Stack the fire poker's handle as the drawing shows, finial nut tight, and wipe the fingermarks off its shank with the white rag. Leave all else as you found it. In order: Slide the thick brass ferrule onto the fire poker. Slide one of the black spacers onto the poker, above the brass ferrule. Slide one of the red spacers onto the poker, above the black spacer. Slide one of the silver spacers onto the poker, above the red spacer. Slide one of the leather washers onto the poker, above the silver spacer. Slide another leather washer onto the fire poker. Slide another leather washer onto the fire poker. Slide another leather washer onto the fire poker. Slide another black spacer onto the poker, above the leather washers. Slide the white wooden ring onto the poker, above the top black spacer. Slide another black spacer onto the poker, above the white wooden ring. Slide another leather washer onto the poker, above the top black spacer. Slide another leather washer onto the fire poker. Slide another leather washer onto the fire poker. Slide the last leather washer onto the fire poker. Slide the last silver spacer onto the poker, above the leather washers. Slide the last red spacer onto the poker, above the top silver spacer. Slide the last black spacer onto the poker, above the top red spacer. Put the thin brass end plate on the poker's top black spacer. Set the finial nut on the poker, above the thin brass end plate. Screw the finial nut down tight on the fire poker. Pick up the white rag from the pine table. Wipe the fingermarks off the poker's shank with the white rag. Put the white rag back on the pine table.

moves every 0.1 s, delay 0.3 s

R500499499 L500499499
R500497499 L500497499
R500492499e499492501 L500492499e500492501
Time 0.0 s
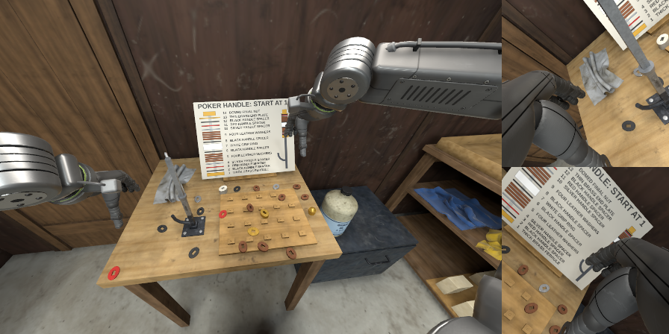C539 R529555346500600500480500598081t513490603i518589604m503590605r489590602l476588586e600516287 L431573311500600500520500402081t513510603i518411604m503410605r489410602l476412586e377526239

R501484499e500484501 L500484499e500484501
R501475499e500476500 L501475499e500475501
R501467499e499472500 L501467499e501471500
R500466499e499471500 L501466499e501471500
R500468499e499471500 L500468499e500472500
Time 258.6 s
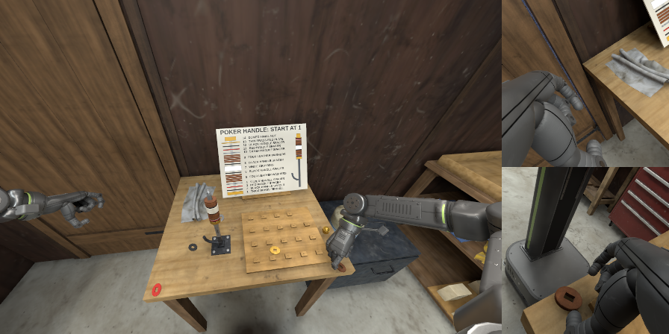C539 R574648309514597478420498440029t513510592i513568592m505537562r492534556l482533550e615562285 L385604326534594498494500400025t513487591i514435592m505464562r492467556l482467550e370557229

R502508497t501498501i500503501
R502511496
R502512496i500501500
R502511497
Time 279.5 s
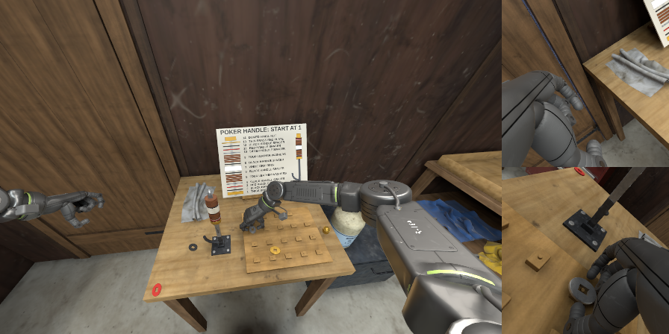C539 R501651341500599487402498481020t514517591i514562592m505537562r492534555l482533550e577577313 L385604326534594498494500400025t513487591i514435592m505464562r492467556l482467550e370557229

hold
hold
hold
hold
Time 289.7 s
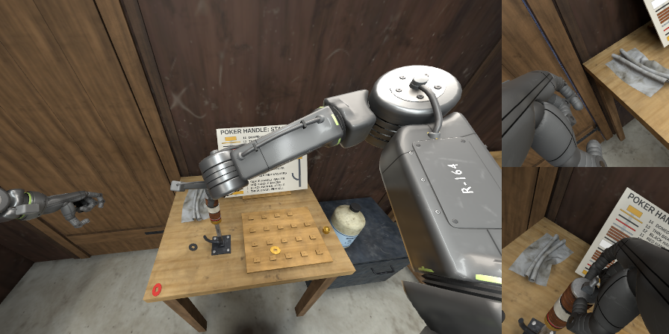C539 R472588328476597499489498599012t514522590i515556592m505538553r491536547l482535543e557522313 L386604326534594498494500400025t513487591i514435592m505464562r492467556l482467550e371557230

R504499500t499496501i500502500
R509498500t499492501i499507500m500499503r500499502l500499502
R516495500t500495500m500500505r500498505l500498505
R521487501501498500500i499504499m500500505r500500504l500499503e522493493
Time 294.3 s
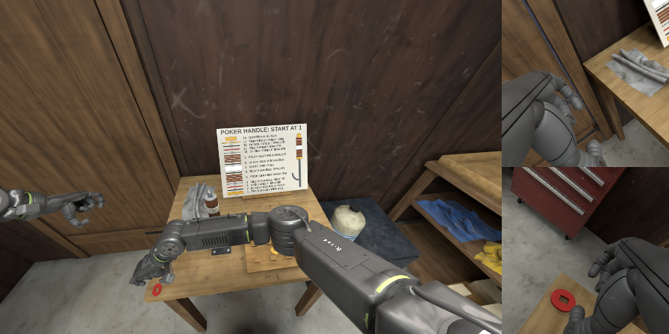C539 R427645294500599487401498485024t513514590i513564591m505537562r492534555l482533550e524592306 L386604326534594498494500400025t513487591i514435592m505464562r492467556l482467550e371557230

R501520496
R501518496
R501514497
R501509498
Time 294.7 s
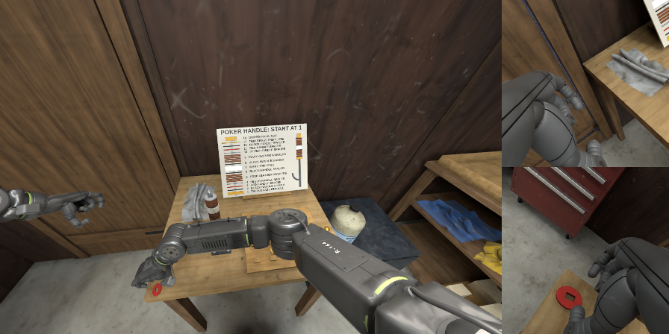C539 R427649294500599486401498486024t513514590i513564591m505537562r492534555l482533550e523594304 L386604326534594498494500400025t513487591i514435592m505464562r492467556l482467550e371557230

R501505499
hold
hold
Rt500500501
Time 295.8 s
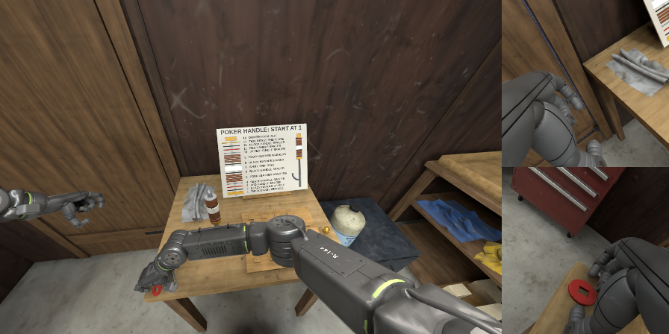C539 R427655293500599486401498486023t514515590i513563591m505537562r492534555l482533550e522597302 L386604326534594498494500400025t513487591i514435592m505464562r492467556l482467550e371557230

Rt501503501i501495500
Rt501504501i501495500
Rt501505500i501495500
Rt500501500i500499499
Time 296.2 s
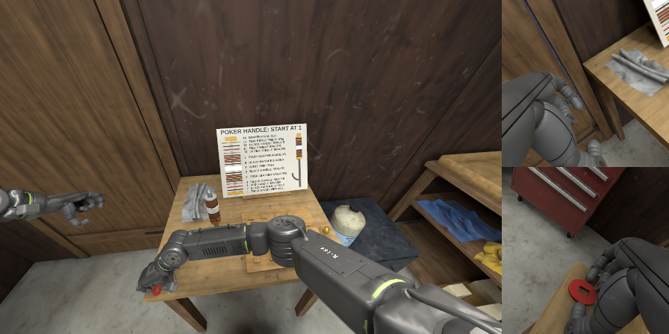C539 R427655293500599486401498486017t514517590i514557591m505537562r492534555l482533550e522597302 L386604326534594498494500400025t513487591i514435592m505464562r492467556l482467550e371557230

Rt500503499i500497498m500500498r500500499l501500498
R501499499m500500497r500500497
R501495499t500503499i501495498l501500498
R501491499m500500497l500500498
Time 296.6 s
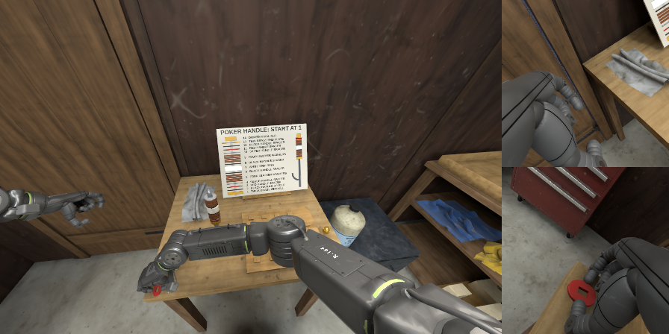C539 R427655293500599486401498486013t514520590i515554592m505537562r492534555l482533550e522597302 L386604326534594498494500400025t513487591i514435592m505464562r492467556l482467550e371557230

R502487499i501496498r500500498l500500498
R503484499t499501499i500496499m500500497r500500498
R506483500m500500499r500501498l500501499
R511483501
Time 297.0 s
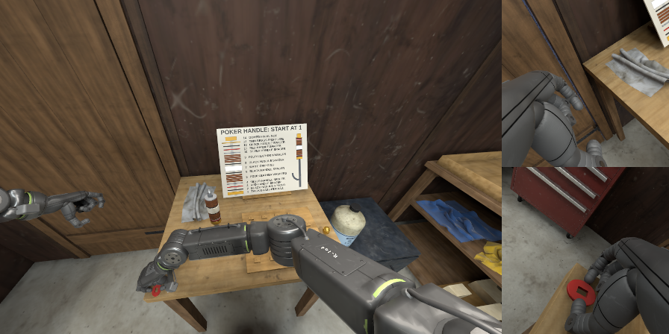C539 R427654293500599486401498486012t515521591i515555592m505537558r492534552l482533547e523596303 L386604326534594498494500400025t513487591i514435592m505464562r492467556l482467550e371557230

R520485502e518491513
R530487504
R539489505
R545490507
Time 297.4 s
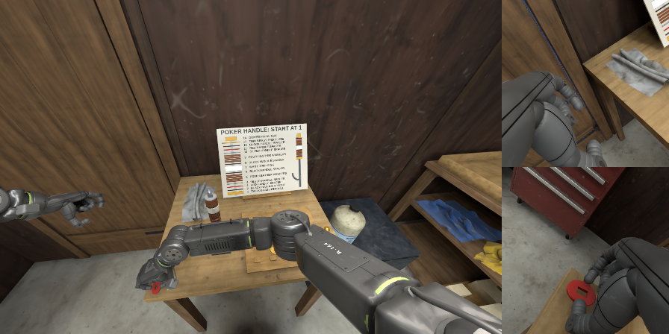C539 R429649293499599486401497486013t514521590i514554592m505537557r492535550l482534546e525595305 L386604326534594498494500400025t513487591i514435592m505464562r492467556l482467550e371557230

R548491508
R549492507t500502499i501495498
R549492507m500500499l500500499
R549492507r500500499
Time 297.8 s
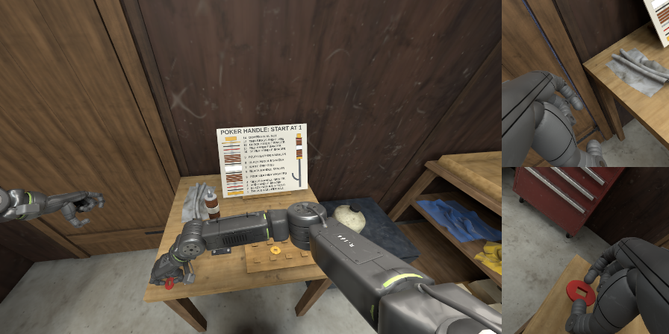C539 R441645295499599486401497486012t514521590i514554592m505537557r492535550l482534546e536592309 L386604326534594498494500400025t513487591i514435592m505464562r492467556l482467550e371557229

R550492507500499499500
R550492507m500500499
R550492508e546487500
R548493510
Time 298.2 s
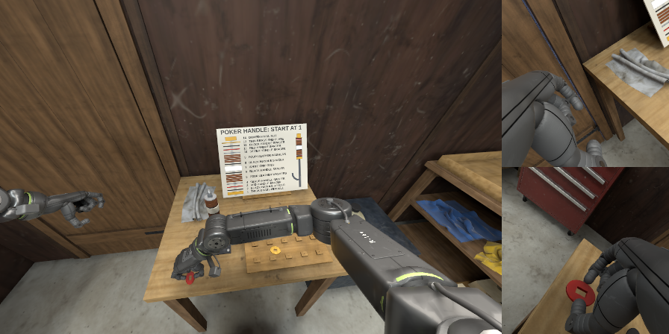C539 R456643298499599486401497486012t514521591i515554592m505537556r492535550l482534545e551591312 L386604326535594498494500400025t513487591i514435592m505464562r492467556l482467550e371557229

R546495513
R543498519
R539502525
R536504530
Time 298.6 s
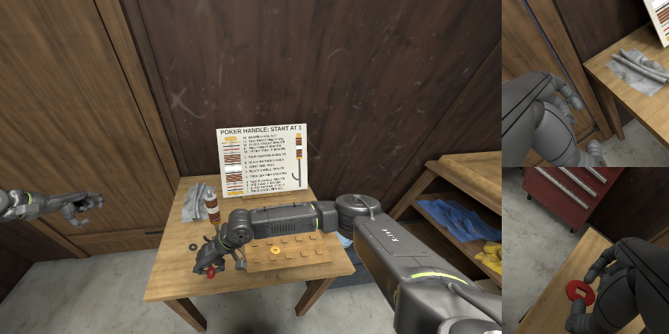C539 R471640301499599487401497486012t514521591i515554592m505537555r492535549l482534545e566588312 L386604326535594498494500400025t513487591i514435592m505464562r492467556l482467550e370557229

R533506534t499501499i501496498
R532507536m500500501
R531508537r500500501
R531508538l500500501
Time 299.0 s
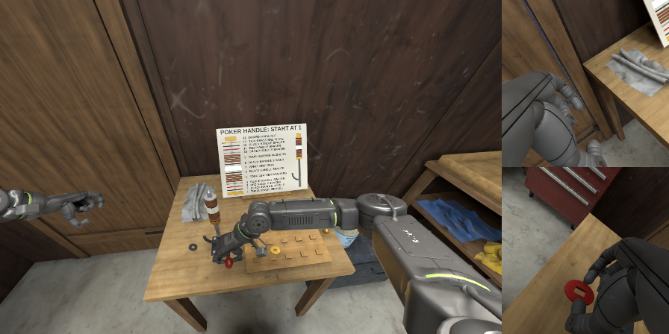C539 R483641309500599486401498486012t514521591i515554592m505537555r492535549l482534545e577585309 L385604326534594498494500400025t513487591i514435592m505464562r492467556l482467550e370557229

R531508538
R529508536
R526507531
R521507524t500502499m500500501
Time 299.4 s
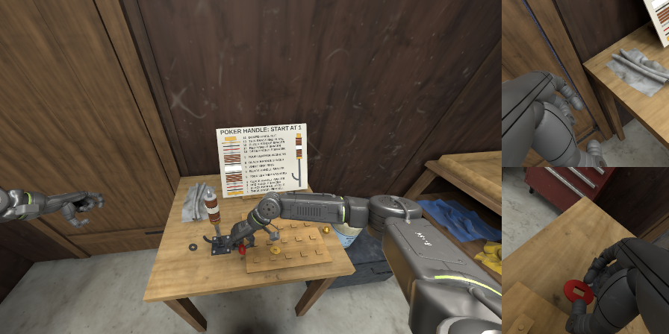C539 R493644321500599486401498485012t514521591i515554592m505537556r492535550l482534545e583584307 L385604326534594498494500400025t513487591i514435592m505464562r492467556l482467550e370557229

R515505516
R509504509m500500499r500500499l501500499e500498501
Rt500501499i500497499m500500499l501500500
R502500502m500500501r499500500
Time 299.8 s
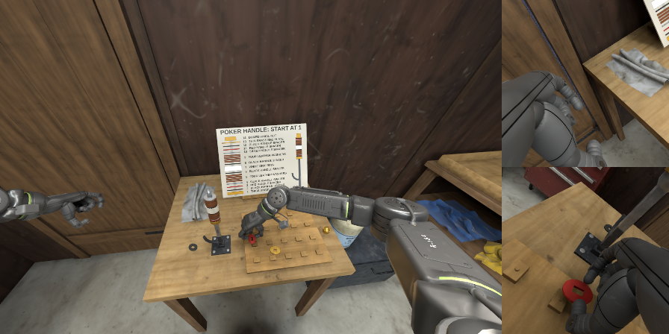C539 R501646330500599486401498486012t514521591i515554592m505537557r492535550l482534546e585584306 L385604326534594498494500400025t513487591i514435592m505464562r492467556l482467550e370557229

Rm500500501r500500501
hold
hold
R501500497499500500500
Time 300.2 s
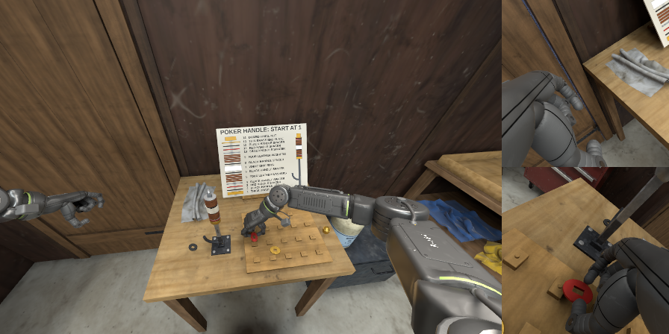C539 R502647332500599486401498486012t514521591i515554592m505537557r491535550l482534546e585584306 L385604326534594498494500400025t513487591i514435592m505464562r492467556l482467550e370557229

R501501495498500500500
R501502492495500499500
R501503489493500499500
R501504489493500499500
R502505490494500499500
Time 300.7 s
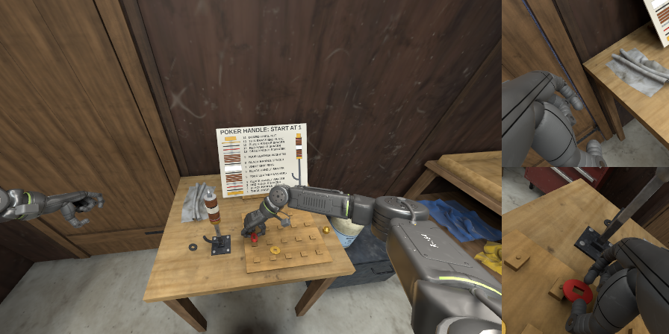C539 R502647332500599485401498486012t514521591i515554592m505537557r492535551l482534546e585584306 L385604326534594498494500400025t513487591i514435592m505464562r492467556l482467550e370557229

R502505493
R501505496498500500500
R501504498
R501503499
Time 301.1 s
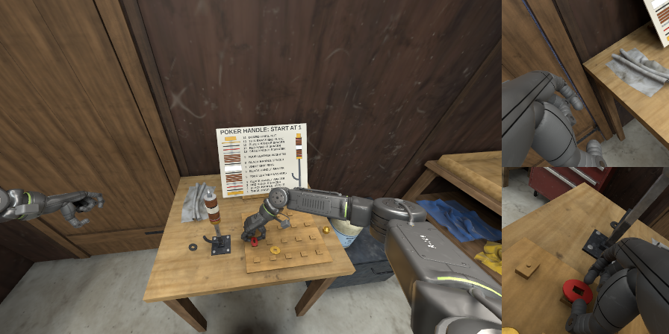C539 R502648328501597478401498486012t514521591i515554592m505537557r492535551l482534546e584585306 L385604326534594498494500400025t513487591i514435592m505464562r492467556l482467550e370557229

hold
hold
hold
Ri500498499
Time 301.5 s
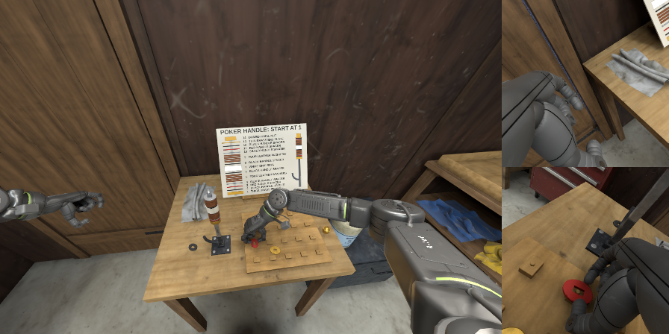C539 R502650328501597476401498486012t514521591i515554592m505537557r492535551l482534546e584586306 L385604326534594498494500400025t513487591i514435592m505464562r492467556l482467550e370557229

Ri500499500
Rt500499500i500501500
Rt500498500
Rt500497500i500502500
Rt499495500i499507500m500500502r500500502l500500501
Rt500498500m500500504l500499502
Rm500500504l500499502
R501500499499499500500m500500503r500500502l500499502
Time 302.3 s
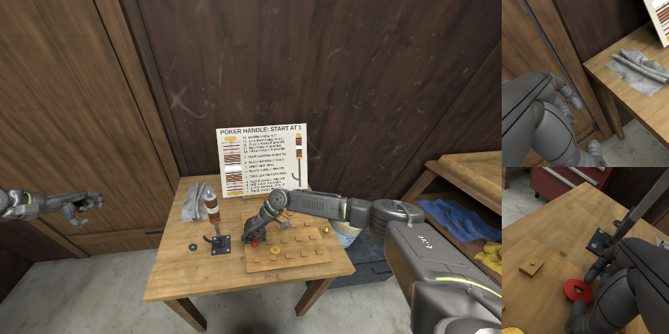C539 R503650328501597476401498486014t514519590i515555592m505537557r492535551l482534546e584586306 L385604326534594498494500400025t513487591i514435592m505464562r492467556l482467550e370557229

R501501498496498499500
R501503497493496499500m500500501l500500502
R501504496491495498500r500500501
R502504496490495498500
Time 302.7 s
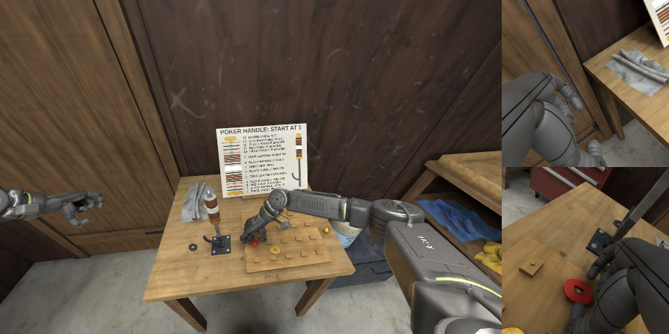C539 R503650328501597476401498486020t514517590i514561592m505537561r492535553l482533548e584586306 L385604326534594498494500400025t513487591i514435592m505464562r492467556l482467550e370557229

R501503496r500499501
R501501498496498499500
R501500498498499500500
hold
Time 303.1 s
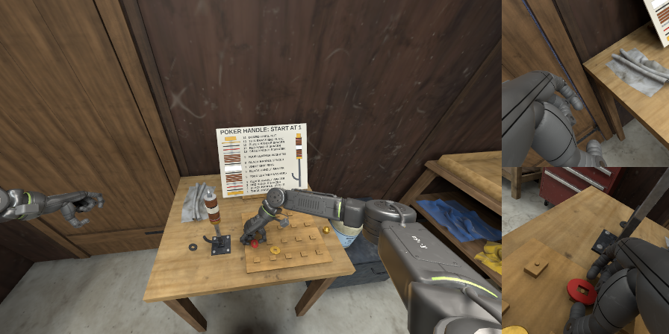C539 R503651327504595468402498481020t514517590i514561592m505537562r492535555l482533550e580587307 L385604326534594498494500400025t513487591i514435592m505464562r492467556l482467550e370557229

hold
hold
Rt500503500i500497500
Rt501505500i501495500
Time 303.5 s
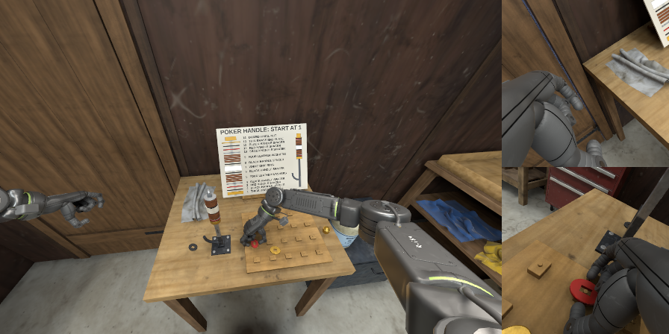C539 R503651326505593464402498479020t514517590i514561592m505537562r492534555l482533550e579588307 L385604326534594498494500400025t513487591i514435592m505464562r492467556l482467550e370557229

Ri501495500
Rt500503500i501495500
Rt499498500i500499500
Rt499501499i500497498m500500499r500500499l500500499
Rt500504498i501495497m500500497r500500497l501500498
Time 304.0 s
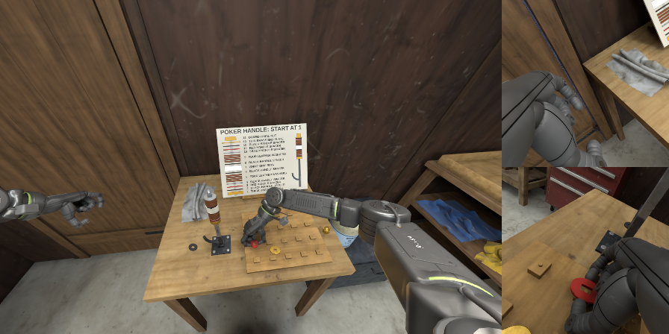C539 R503651326505593464402498479014t515521591i514557592m505537562r492534555l482533550e579588307 L385604326534594498494500400025t513487591i514435592m505464562r492467556l482467550e370557229

Rt501505498
Rt501506498i501494498m500500497l501500498
R501497500m500500497r500500498l500500498
R501494500r500500498
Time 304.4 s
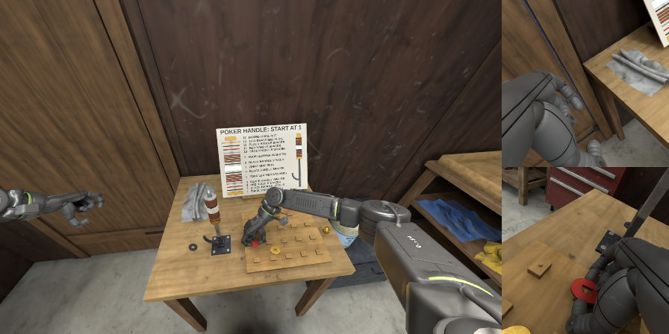C539 R503651326505593464402498479013t514521590i515555591m505537560r492534553l482533549e579588307 L385604326534594498494500400025t513487591i514435592m505464562r492467556l482467550e370557229

R501486499500502500500m500500497r500500498l500500498
R501478499500504500500r500500498
R501467499500508500500e516483500
R502458499500513500500m500500498r500501498l500501498e522477499
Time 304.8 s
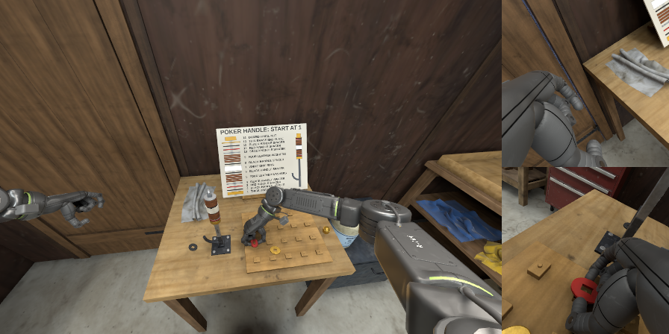C539 R503650326505593464402498480012t515522590i515556591m505537557r492534551l482533547e579588307 L385604326534594498494500400025t513487591i514435592m505464562r492467556l482467550e370557229

R502450499500518500500
R502446498500521500500
R502444498500523501500m500501499r499501499l500501499
R502443498500524501500
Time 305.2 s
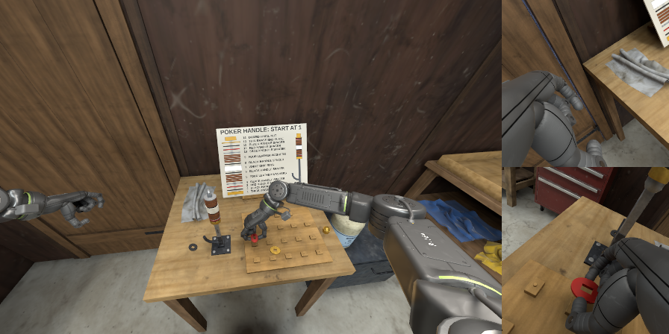C539 R503640326502593464401498489012t515522590i515556591m505537554r492534549l482534544e584583307 L385604326534594498494500400025t513487591i514435592m505464562r492467556l482467550e370557229

R502442498499525501500
R502442498499525501500
R502442498499525501500e518471492
R502442498499525501500e517469492
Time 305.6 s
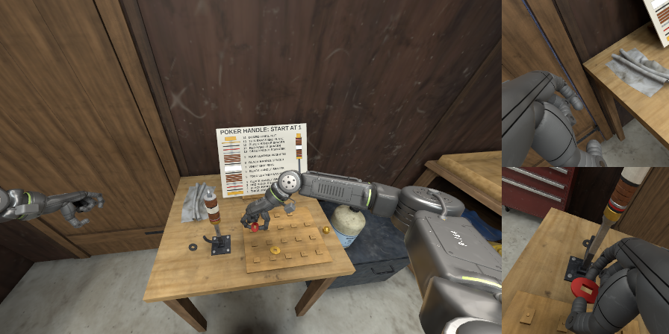C539 R503622326493594466401498515012t515522590i515556591m505538553r491535548l482535543e593574305 L385604326534594498494500400025t513487591i514435592m505464562r492467556l482467550e370557229

R502443498500525500500
R502443498500524500500
R502443498500524500500
R501442498500524501500
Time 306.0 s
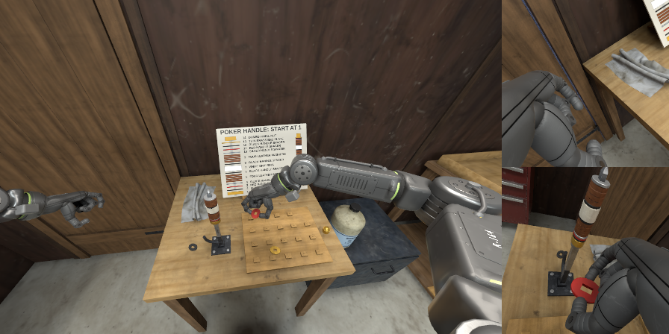C539 R503604326483593469409498542012t515522590i515556591m505538553r491535548l482535543e600565302 L385604326534594498494500400025t513487591i514435592m505464562r492467556l482467550e370557229

R501443498499525501500
R500444498500525501500
R494450499500525500500
R487458500500525500500
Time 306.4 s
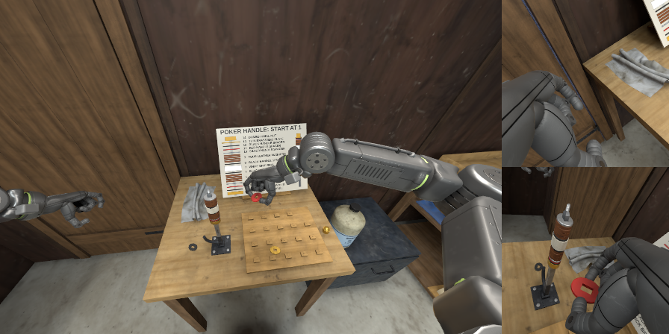C539 R503586326476594475424498564012t515522590i515556591m505538553r491535548l482535543e603557300 L385604326534594498494500400025t513487591i514435592m505464562r492467556l482467550e370557230

R474470503500525500500e469475522
R465481505500525501500e460476526
R460495506500525501500e454474526
R461507505500525501500e454469521
